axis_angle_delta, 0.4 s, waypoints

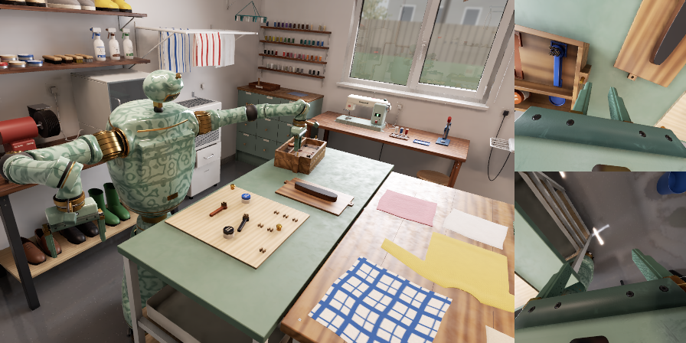R 432 -527 174, 1 0 -100, -21 -98 0, 110. L 427 603 160, 3 1 -100, 21 -98 -1, 31. Base. Camera 1227 -817 757, -54 73 -42, 78 62 7

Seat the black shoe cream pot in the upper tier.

right position: 0.0 0.0 0.0
left position: 2.7 -14.8 -1.9; rotation: -0.79 0.61 0.01 0.9; gripper: 3.4
base: 0.0 0.0 0.0
